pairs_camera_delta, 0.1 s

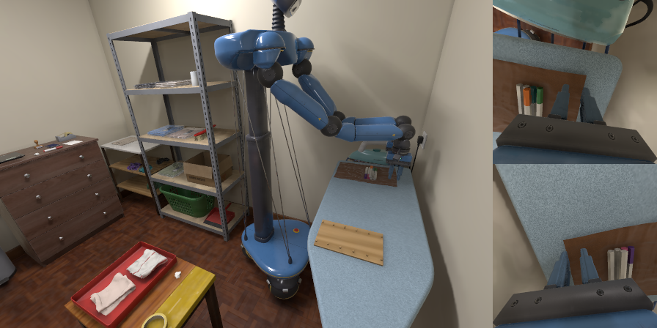R 720 61 1072, 7 91 42, -87 -16 48, 23. L 801 -5 1202, 6 91 42, 87 16 -47, 24. Base. Camera 1476, -8 -91 -41

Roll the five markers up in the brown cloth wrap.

R: position x=+1 y=+5 z=+2 grip=+1 | L: position x=+1 y=+5 z=+2 | base forward=+0 left=+0 turn_left=+0.0
